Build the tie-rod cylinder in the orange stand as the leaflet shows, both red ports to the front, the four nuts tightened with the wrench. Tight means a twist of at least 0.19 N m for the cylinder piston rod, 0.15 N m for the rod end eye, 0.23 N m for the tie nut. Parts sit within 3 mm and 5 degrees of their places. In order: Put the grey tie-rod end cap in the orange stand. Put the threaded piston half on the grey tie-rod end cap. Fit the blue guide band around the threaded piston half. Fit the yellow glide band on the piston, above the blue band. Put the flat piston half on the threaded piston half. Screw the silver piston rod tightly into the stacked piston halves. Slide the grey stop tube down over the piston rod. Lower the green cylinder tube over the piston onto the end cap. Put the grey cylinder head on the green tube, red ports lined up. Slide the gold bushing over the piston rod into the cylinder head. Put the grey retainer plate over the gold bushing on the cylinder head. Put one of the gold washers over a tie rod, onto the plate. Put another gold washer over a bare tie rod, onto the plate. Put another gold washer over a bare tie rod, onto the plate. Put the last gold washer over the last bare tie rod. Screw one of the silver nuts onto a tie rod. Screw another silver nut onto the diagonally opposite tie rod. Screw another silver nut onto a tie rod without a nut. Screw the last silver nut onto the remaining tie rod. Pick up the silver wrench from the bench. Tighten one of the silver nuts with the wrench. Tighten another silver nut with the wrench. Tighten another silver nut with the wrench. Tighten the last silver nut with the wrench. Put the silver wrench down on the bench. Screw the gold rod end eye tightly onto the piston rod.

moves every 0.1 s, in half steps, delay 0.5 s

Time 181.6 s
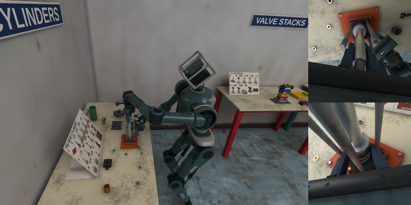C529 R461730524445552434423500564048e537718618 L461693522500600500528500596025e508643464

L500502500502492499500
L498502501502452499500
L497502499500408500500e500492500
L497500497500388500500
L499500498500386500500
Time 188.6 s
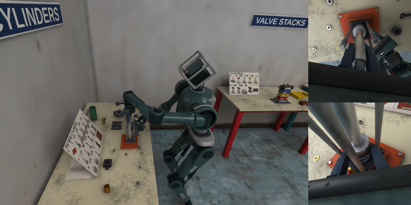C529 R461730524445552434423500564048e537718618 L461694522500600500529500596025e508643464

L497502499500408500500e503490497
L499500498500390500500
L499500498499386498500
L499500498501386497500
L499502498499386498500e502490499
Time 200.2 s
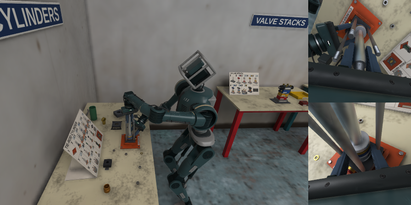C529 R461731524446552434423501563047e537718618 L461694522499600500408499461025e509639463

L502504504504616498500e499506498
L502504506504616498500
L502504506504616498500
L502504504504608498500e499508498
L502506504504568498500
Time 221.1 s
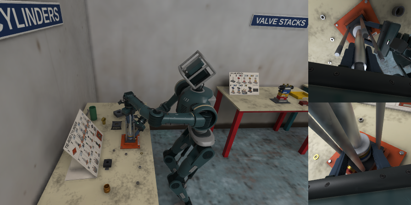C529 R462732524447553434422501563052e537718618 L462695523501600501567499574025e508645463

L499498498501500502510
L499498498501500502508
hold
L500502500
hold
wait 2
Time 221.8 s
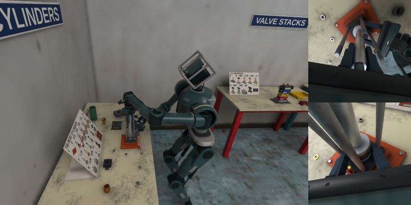C529 R462732524447553434422501563052e537718618 L462695523501600501567499574025e508645464

R503494507 L500474500
R511488517 L500444500
R520478526 L501428502
R524472531 L500428500e505458511
R535466542 L501430487500498500500
R543458556500502500500 L505440472500492500500
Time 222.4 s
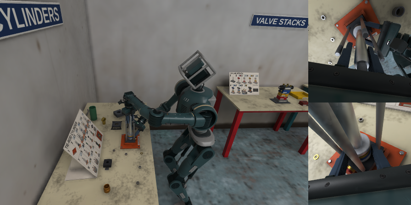C529 R462731524447553434422501563052e537718618 L462695523501600501567499574033e508644463

R541456567500506500500 L513460443500486500500
R529464575500510500500 L518482414499482498500
R503484584500516500500 L520496398499478498500e532500411
R476506593502522499500 L521504396500478500500e538500410
R464524591503524501500 L522508397500478500500
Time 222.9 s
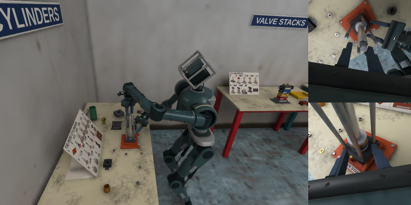C529 R470723535446553434423500564052e543715630 L462674520500600501565499576033e510634463

R466536579501524502500 L522516397499478498500
R478544551500518500500 L522524397499478498500
R490544522 L521530400499480498500
R498528505 L520534403499480498500e553518436
R501510502500502500500 L521540406499478498500e554518443
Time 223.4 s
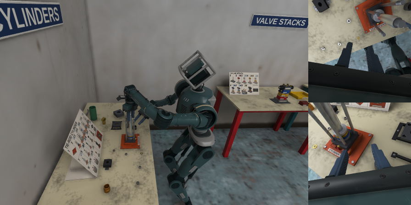C529 R469721558436553445434500575052e553708644 L468673493500600501549499587033e519634440

L520544409498478501500e553520450
L520550407498478501500
L518552410500478500500
L519556412499478498500
L518558414499478498500
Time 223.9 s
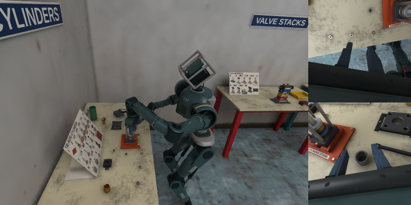C529 R466729565432553450441500580052e558709645 L474680469500600501532499595033e530639424

L517560417500478500500
L517560417498480501500
L518558419498480501500e538516482
L516550430500482500500e530510488
L512540447500486500500e522508491
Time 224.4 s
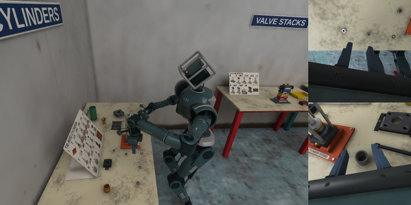C529 R466729566431553450441500581052e558710644 L480696441501600501509499600033e548648411

L505522472500492500500e510504498
L501506491
hold
hold
hold
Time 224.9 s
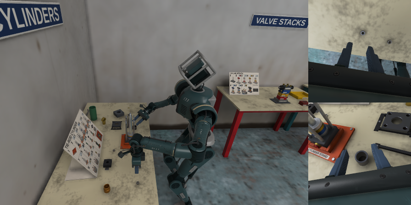C529 R466729565431553450441500581052e558709644 L484711422501600501491499600033e558652406

hold
hold
hold
L500498500
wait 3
R497512497500500500504
R495524493
R495536493
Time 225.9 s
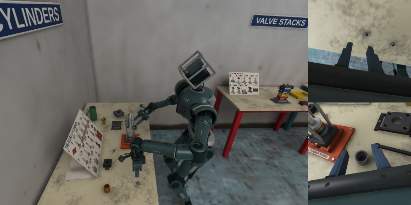C529 R466729565431553450441500581052e558710644 L485712421501600501490499600033e558652406

R498542496
R500538500
R500530500
R500518500
hold
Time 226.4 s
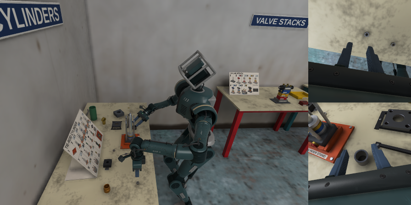C529 R465734564431553450441500581052e559711642 L485712421501600501490499600033e558652406

hold
hold
hold
hold
R500500500500500500496
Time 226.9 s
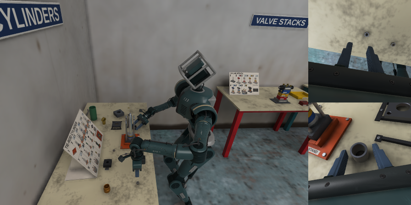C529 R465740564431553450441500581056e560713641 L485712421501600501490499600033e558652406

hold
R500500500500500500496
hold
R500500500500500500496
hold
R500500500500500500496
hold
R500500500500500500496
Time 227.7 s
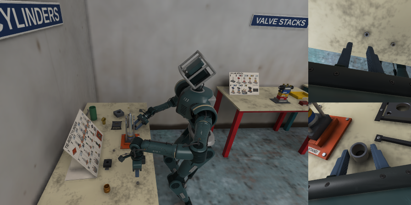C529 R465740564431553450441500581049e560713641 L485712421501600501490499600033e558652406

hold
R500500500500500500496
hold
R500500500500500500496
hold
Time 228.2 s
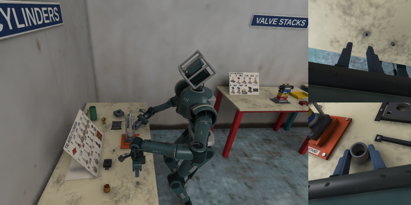C529 R465740564431553450441500581037e560713641 L485712421501600501490499600033e558652406

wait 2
R500474500500498500500
R501446497500496500500e480482519
R501422491500494500500e470476521
R502410484500492500500e461474516
R503404477500490500500
R505404470500490500500
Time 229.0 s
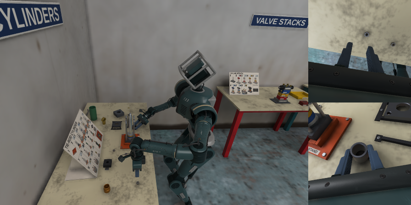C529 R465740564432553450441500581035e560713641 L485712421501600501490499600033e558652406

R504404464500490500500
R505406461500490500500
R506408458500490500500
R506408456501490502500
R507408454501490502500
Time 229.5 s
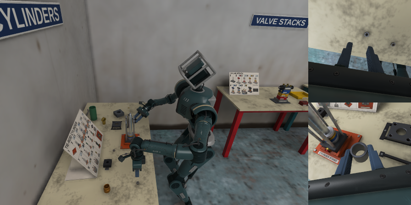C529 R466714559436553445435500576035e548706644 L485712421501600501490499600033e558652406

R507410454500490500500
R506412452498490501500
R506414452498490501500
R507426454500490500500
R508444458500492500500
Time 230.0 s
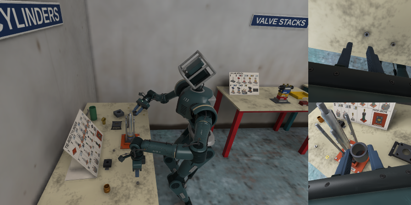C529 R467691549440553440429499570035e534703638 L485712421501600501490499600033e558652406

R504482472
R502514488498498501500
R501518497
hold
hold
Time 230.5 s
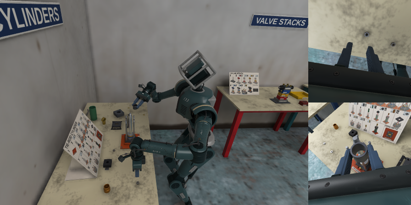C529 R470668535447553434422499563035e511692622 L485712421501600501490499600033e558652406

hold
R481502482
R467504462
R461506454502502499500
R465506458
R478512474
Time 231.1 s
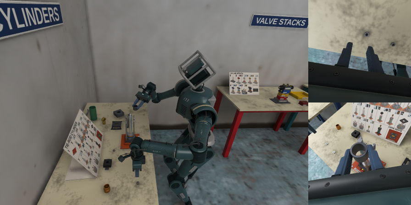C529 R470670533447553434421499562035e512694622 L485712421501600501490499600033e558652406

R492522490
R499528498498500501506
R500528500
R500524500
R500522500
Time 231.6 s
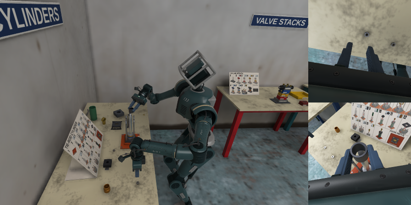C529 R462671524447554435422499563035e508693613 L485712420501600501490499600033e558652406

R501526502
R501528502
R500518500
R500506500
hold
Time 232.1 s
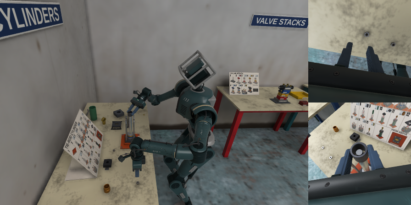C529 R461678523447553434422499563035e511697615 L485712421501600501490499600033e558652406

R500500500
R500504500
R500530500
R500558500
R500578500
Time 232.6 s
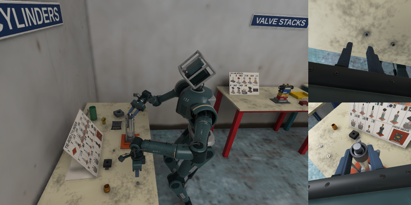C529 R461683523447553434422499563035e513699616 L485712421501600501490499600033e558652406

R500588500
R500592500
R500590500
R500576500
R499558498
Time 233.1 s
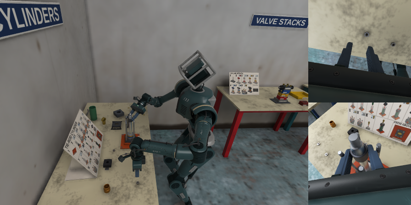C529 R461695523447553434422499563035e519704618 L485712421501600501490499600033e558652406

R499532498
hold
R500500500
hold
hold
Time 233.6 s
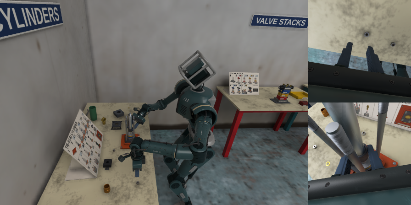C529 R461715523447553434422499563035e527711620 L485712421501600501490499600033e558652406

hold
R499498498
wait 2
R499504498
R498510496500502500500
R498516496
R499516498
hold
R500506500
hold
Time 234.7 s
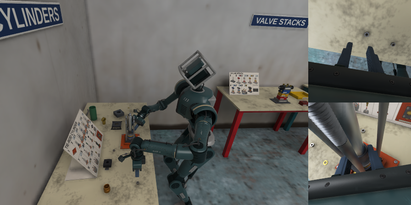C529 R461718523446553434422499563035e529712619 L485711421501600501490499600033e558652406

hold
R500506500502500499510
R500506500502500499505
hold
hold
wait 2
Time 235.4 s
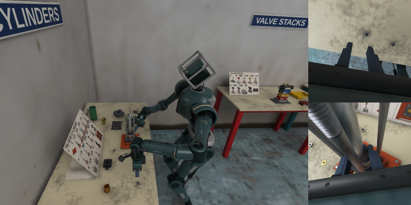C529 R461720523446553435423499563035e530713619 L485712421501600501490499600033e558652406

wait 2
R508494508
R516486517
R521480524
R526474530
R536464545
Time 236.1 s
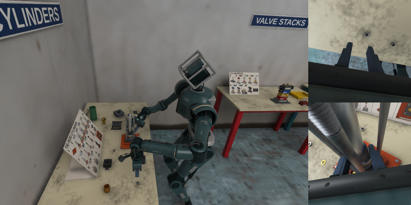C529 R461721523446554435423499563040e530713619 L485712421501600501490499600033e558652406

R544454558499500498500
R532456565503504497500
R507464569508510492500
R470476573512518488500
R437486577515524485500e467460518
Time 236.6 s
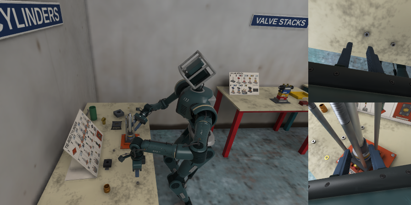C529 R467714531446553435423499563040e533711628 L484712420501600501490499600033e558652406

R421492575515526483500
R418494573515526483500
R417496572514526481500
R417496572514526481500
R419496571513526479500
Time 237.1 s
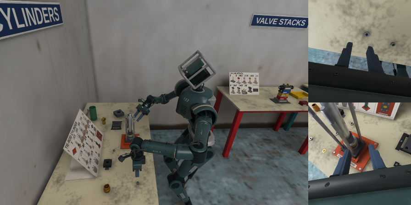C529 R465706550443563447431499573040e532702638 L485712421501600501490499600033e558652406

R419496571513526479500
R421496570511526480500
R421494570509526481500
R421494570509526479500
R421494570509526479500
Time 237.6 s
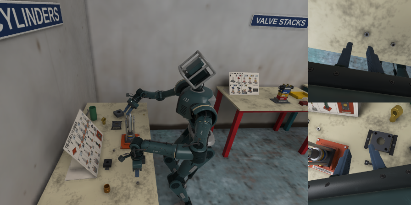C529 R444704568445577467449500586040e523695636 L485712421501600501490499600033e558652406

R426496566507524482500
R432496559506522482500
R445496549505518485500
R457496538504514490500
R474498522504510494500
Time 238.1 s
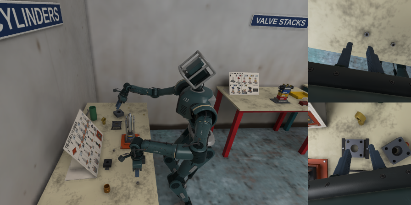C529 R422703587457589487471501596040e509684628 L485712421501600501490499600033e558652406

R490498508502504499500
hold
hold
hold
hold
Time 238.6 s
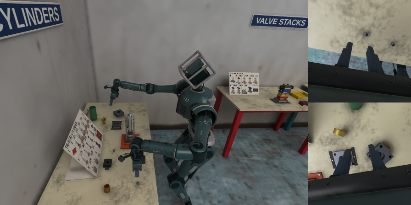C529 R407701600470595496489500599040e497665611 L485712421501600501490499600033e558652406

R500502500
R500504500
hold
hold
hold
B503500500
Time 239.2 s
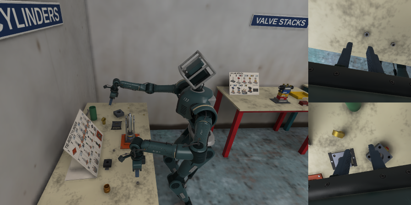C529 R407701601470595497489500599040e497665612 L485712421501600501490499600033e558652406

B513500500
B527500500
B541500500
B551500500
B556500500
B557500500
